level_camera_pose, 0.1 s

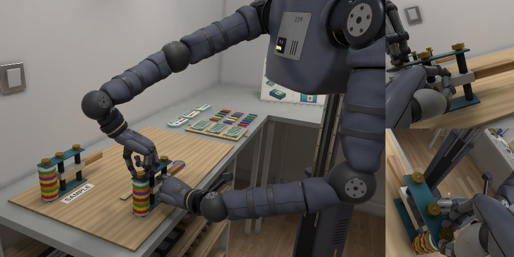R -127 431 805, -1 100 1, 99 1 12, 18, tips 15 30 124, 24 63 125, 6 64 126, -10 40 64, -22 39 58. L -45 531 849, -24 72 65, 77 54 -33, 0, tips 33 -78 94, 29 -110 122, 6 -40 64, -10 -37 59, -22 -38 54. Camera 1423, 1 35 94, 100 -4 0
R468608451499600501599501512018t500500500i500500500m500500500r500500500l500500500 L489633462476572565577554467000t500500500i500500500m500500500r500500500l500500500

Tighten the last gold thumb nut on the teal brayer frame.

R468608451500600500595500467002t501511496i499496499m499492496r500500497l501500499 L489636462479575563579551466000i493525505l501501500
